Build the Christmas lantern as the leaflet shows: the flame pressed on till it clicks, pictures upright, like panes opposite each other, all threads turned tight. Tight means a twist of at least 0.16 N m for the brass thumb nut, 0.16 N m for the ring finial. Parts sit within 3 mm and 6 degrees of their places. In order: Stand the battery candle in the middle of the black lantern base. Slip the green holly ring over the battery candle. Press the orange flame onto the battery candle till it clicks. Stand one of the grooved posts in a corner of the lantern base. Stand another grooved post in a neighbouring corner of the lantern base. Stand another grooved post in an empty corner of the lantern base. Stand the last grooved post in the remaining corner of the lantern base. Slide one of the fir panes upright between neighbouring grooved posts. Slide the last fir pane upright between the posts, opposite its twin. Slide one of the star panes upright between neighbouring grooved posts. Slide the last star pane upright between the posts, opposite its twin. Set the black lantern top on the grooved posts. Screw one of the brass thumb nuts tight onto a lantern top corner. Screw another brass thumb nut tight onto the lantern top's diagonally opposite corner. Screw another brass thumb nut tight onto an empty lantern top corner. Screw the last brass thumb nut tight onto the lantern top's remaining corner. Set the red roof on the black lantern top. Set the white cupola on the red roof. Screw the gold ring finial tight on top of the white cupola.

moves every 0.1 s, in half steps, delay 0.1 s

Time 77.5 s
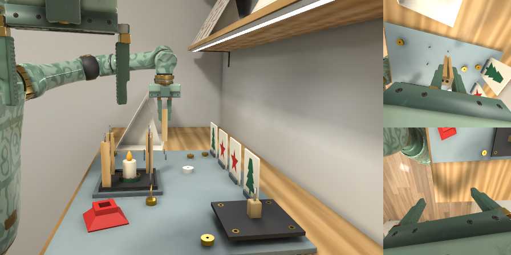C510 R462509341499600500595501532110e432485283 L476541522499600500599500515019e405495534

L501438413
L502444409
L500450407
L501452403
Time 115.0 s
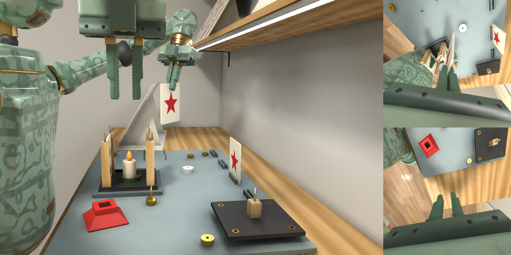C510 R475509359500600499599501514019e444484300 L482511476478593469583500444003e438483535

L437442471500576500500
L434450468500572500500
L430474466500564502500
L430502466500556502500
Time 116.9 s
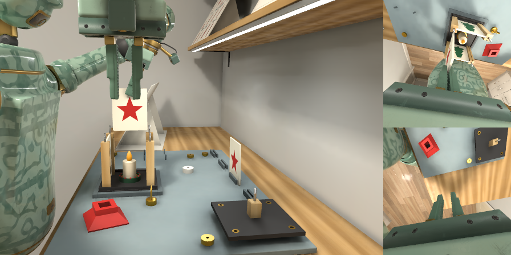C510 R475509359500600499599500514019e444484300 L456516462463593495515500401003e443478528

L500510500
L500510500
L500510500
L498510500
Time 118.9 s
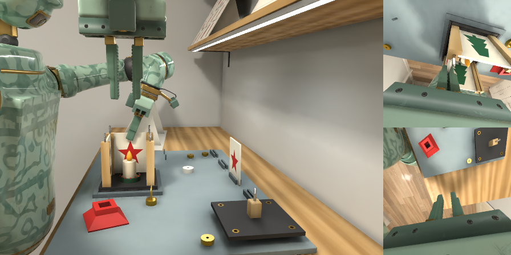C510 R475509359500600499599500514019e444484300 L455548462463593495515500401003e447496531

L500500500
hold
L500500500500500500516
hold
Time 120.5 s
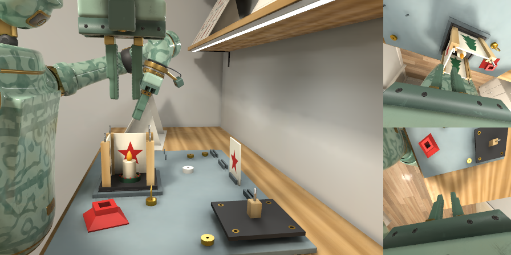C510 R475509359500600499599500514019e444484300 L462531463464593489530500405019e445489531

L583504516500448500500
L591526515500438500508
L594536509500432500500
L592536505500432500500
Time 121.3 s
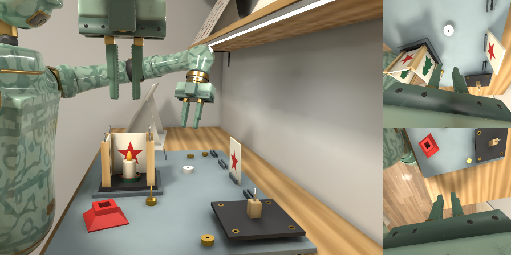C510 R475509359500600499599500514019e444484300 L501540466486592465594502467027e449497528

L608514477500438498500
L603510474500448498500
L587508474501464496500
L566508477501478496500
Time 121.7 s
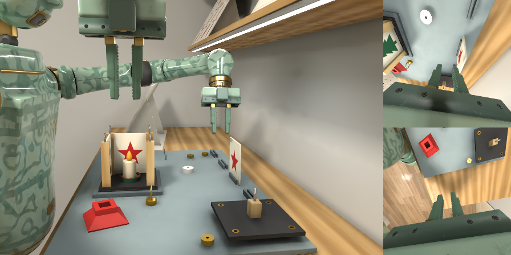C510 R475509359500600499599500514019e444484301 L523543462501593462600502508027e457500516

L545506484
L526504490
L511502493
hold
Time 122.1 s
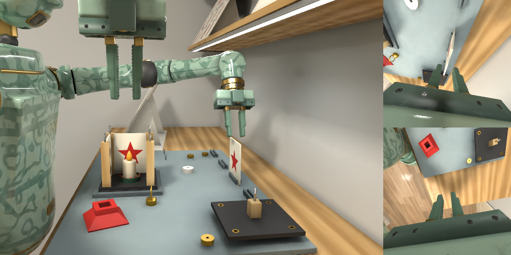C510 R475509359500600499599500514019e444484301 L532544459505593463599501515027e462500505

L500500500
hold
hold
L500508500
L500518500
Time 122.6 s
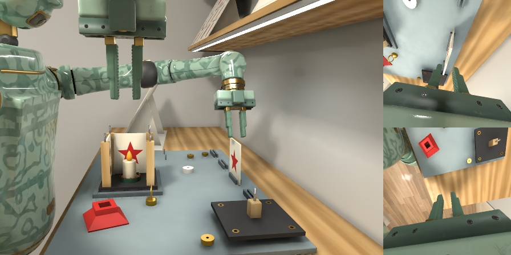C510 R475509359500600499599500514019e444484300 L532544459505593463599500515027e462501505

L500526500
L500530500
L500524500
L498516500
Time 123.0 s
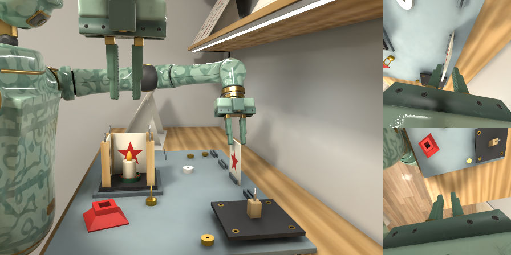C510 R475509359500600499599501514019e444484300 L532550459505593463599500515027e462504505

hold
hold
hold
L500498500502500500473
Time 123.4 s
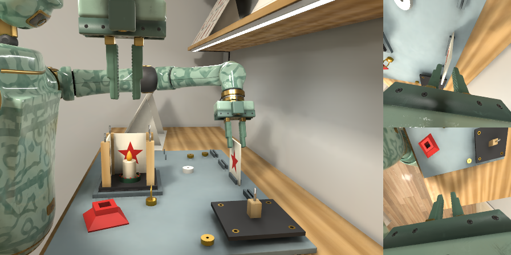C510 R475509359500600499599500514019e444484300 L532552459505593463599500515027e462505505

hold
hold
hold
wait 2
L498484500
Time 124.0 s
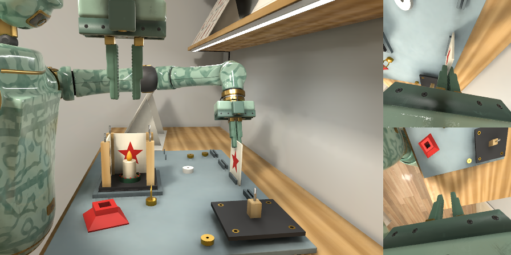C510 R475509359500600499599500514019e444484300 L532552459505593464599500515003e462505505

L498472500
L490468499
L479472495
L451474489
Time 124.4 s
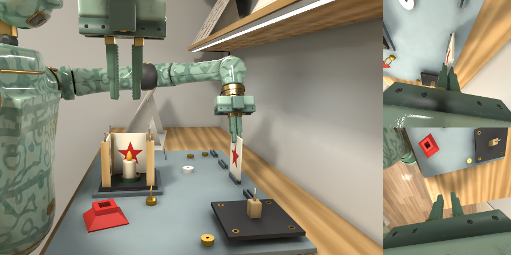C510 R475509359500600499599501514019e444484300 L532547458505593464599500515003e462502505

L422474481
L405460470498504502500
L400442464498514502500
L404426464500538502500
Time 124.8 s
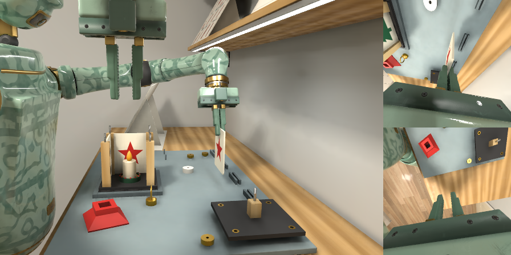C510 R475509359500600499599501514019e444484300 L520542455506593464599500515003e457500517

L414420468500560502500
L427420471500570502500
L437424475500572502500
L442428480500574502500
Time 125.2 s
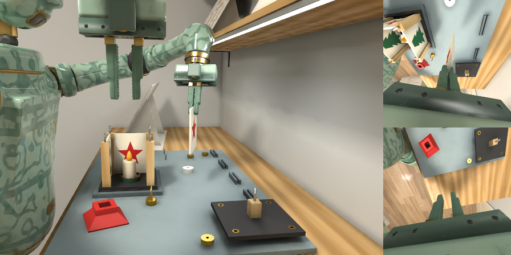C510 R475509359500600499599501514019e444484300 L499525447491593464597500476003e454490517

L444428482500574500500
L444430484500574500500
L440434483500574500500
L432442482502570500500
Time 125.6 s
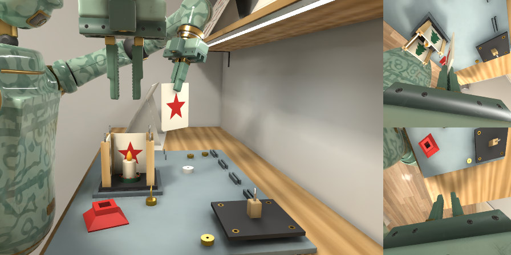C510 R475509359500600499599501514019e444484301 L487509444474593474571500429003e454477509

L426452481502566502500
L422476479500558502500
L422506477500548502500
L430534478500530500500
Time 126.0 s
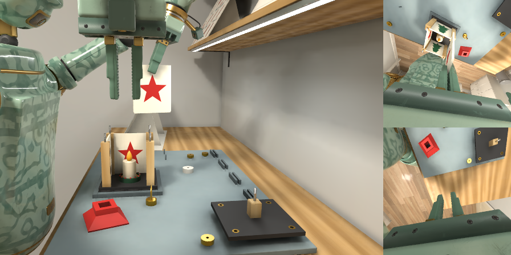C510 R475509359500600499599501514019e444484301 L474500440465593488534501406003e450468502

L444550480500514502500
L465552487
L483548492
L492538497498500500500
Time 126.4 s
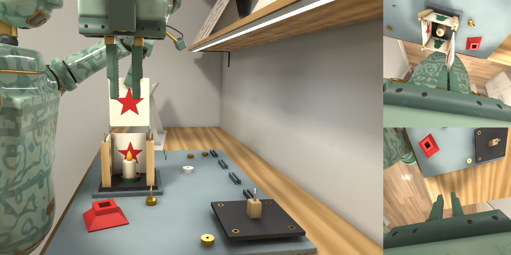C510 R475509359500600499599501514019e444484300 L460509435463593495515501401003e453473503

L496526499
L500512500
L500504500
hold
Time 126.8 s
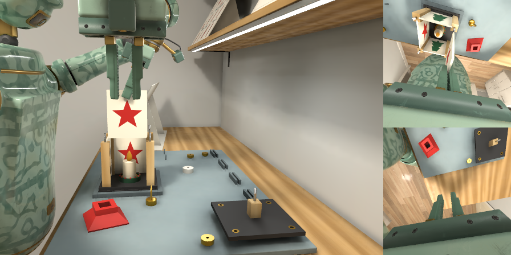C510 R475509359500600499599500514019e444484300 L459515435463593495515500401003e455477505

hold
hold
L498502500
L500506500
L500508500
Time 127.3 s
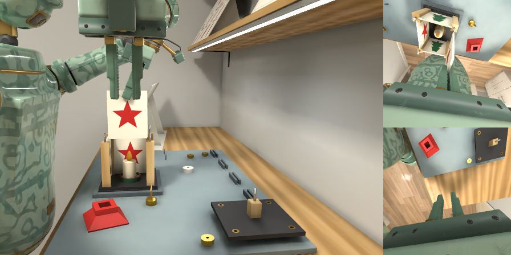C510 R475509359500600499599500514019e444484300 L459516435463593495515500401003e455477505

L498510500
L498510500
L500510500
L500510500
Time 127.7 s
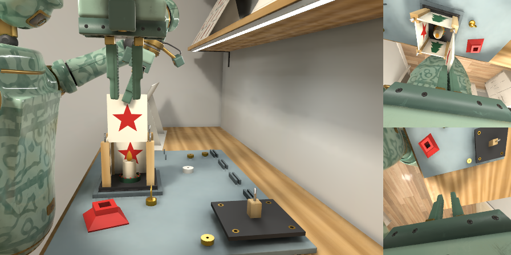C510 R475509359500600499599500514019e444484300 L459518435462593495515500401003e455479505

L498510500
L498508502
hold
hold
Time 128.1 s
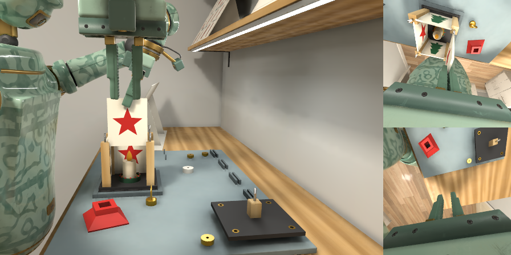C510 R475509359500600499599500514019e444484300 L459520435463593495515500401003e456480505

hold
L500512500
L500528500
L498546500
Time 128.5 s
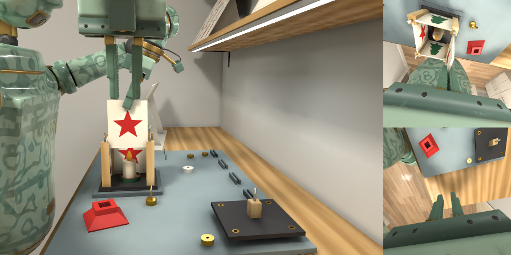C510 R475509359500600499599500514019e444484300 L459523435463593495515500401003e456481505

L498562500
L500570500
L500570500
L498564500
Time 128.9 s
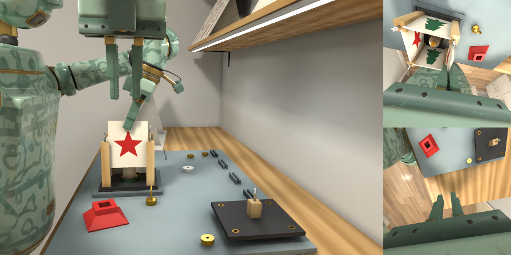C510 R475509359500600499599500514019e444484300 L459536435462592495515500401003e459488507

L498556500
L498540500
L500524500
L500510500
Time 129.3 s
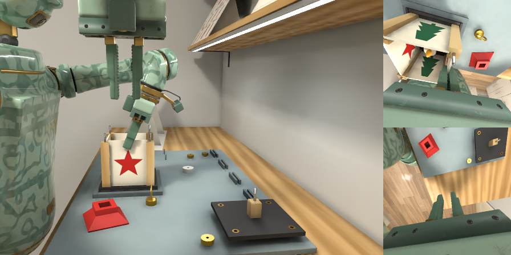C510 R475509359500600499599500514019e444484300 L459547435462593495515500401003e460496507

hold
hold
L498500500500500500516
hold
hold
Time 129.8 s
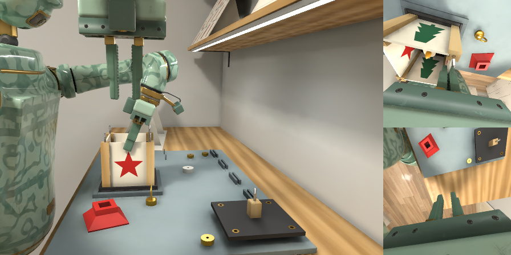C510 R475509359500600499599500514019e444484300 L459548435462593495515500401008e460496507

hold
hold
hold
hold
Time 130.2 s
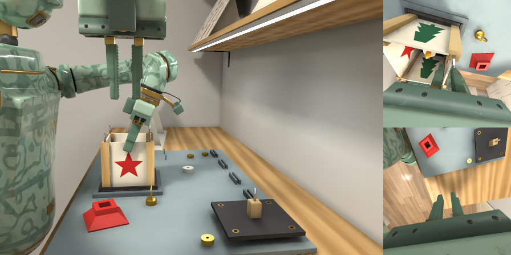C510 R475509359500600499599500514019e444484300 L459548435462593495515500401019e460496507

L500488502
L498474502500500500527
L498454500
L500440500
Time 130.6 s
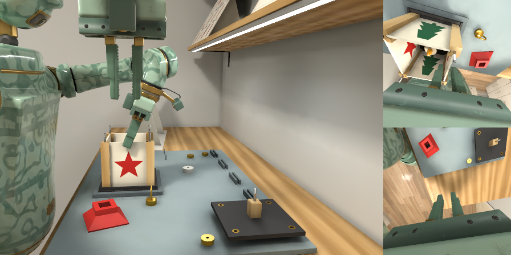C510 R475509359500600499599501514019e444484300 L459544435462592495515500401037e460495508

L500440500
L498450500
L498464500
L498478500
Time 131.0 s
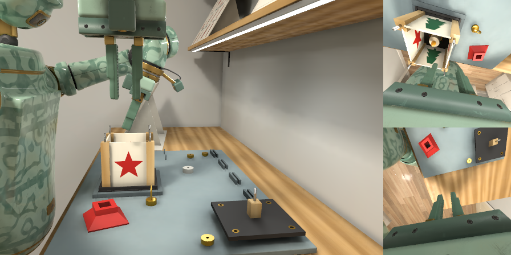C510 R475509359500600499599500514019e444484300 L459532435463593495515500401046e458488507

L500490500
hold
hold
hold
R509508505 L498494514500496498500
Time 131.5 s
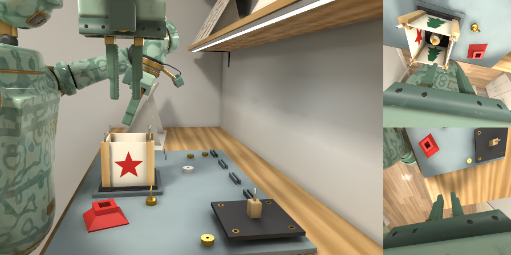C510 R475509359500600499599501514019e444484300 L459531435462593495515500401046e458486506

R523520511 L497488532501488496500
R543534524 L497478562501474492500
R562548533 L496470586503458490500
R573554539 L494464602506444487500
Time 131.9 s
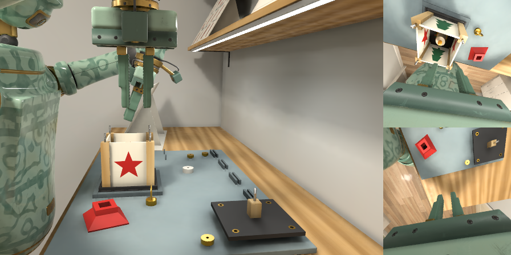C510 R480513361499600500599501514019e448485302 L459528442466594492525500403046e454485515

R579554540500500498527 L493462608508436485500
R579554540 L493462606512432486500
R579556544 L493462604514430486500
R578558547 L493464604516428488500
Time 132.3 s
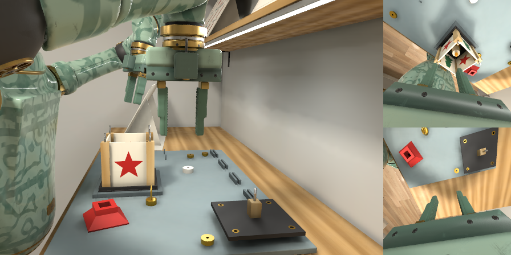C510 R496525370499600500599501514046e459489311 L458520464482597485565500424046e437483536

R574560549 L493466608518430490500
R570564548 L490466612519432493500
R568566548e544538559 L488468611519436495500
R568566548e542542562 L490474598514450498500
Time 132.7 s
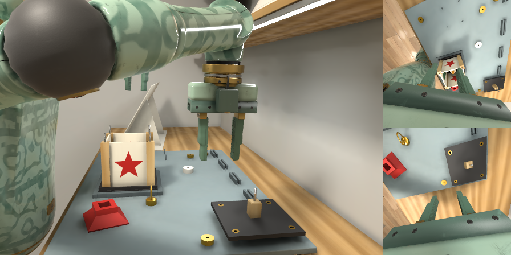C510 R512538380499600500599501514046e470494323 L457513488497600491594500467046e419482548

R564564547 L493482580512466500500
R557558540 L494492556508480499500
R546548533 L495496534506488501500
R531532523 L498498516
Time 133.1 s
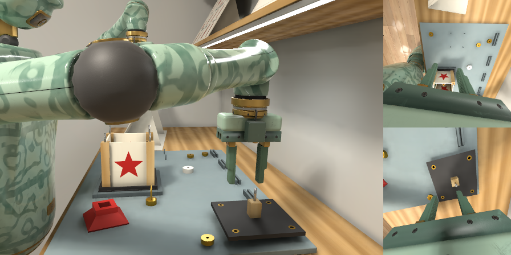C510 R526552390499600500599501514046e478502337 L455509505500600498600500495046e408482553

R518520513500498498500
R509508505
hold
hold
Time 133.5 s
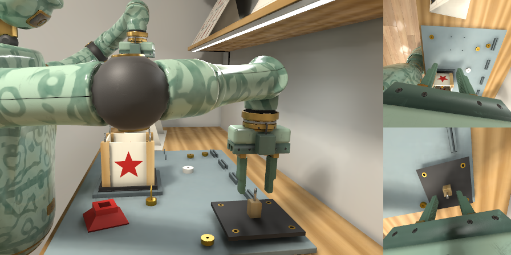C510 R531558394499600500599501515046e480504342 L455509507499600500600501497046e407482553

hold
R500512500
R502528502
R502542502
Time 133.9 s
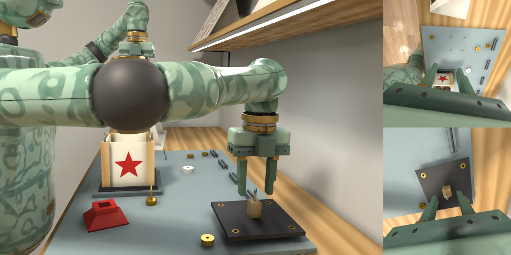C510 R531559394499600500599501515046e480505342 L455509507499600500600501497046e407482553

R500546500
R498538498
R498524500
R498510500
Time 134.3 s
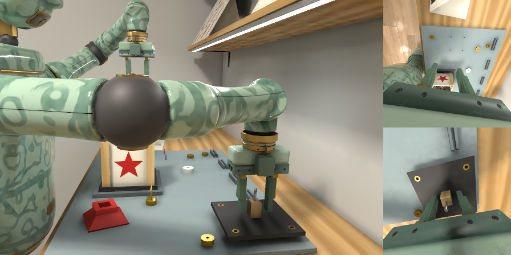C510 R531568394499600500599501515046e480510342 L455509507499600500600501497046e407482553

hold
hold
R500500500500500498460
R500500500500500498460
R498498500500500500463
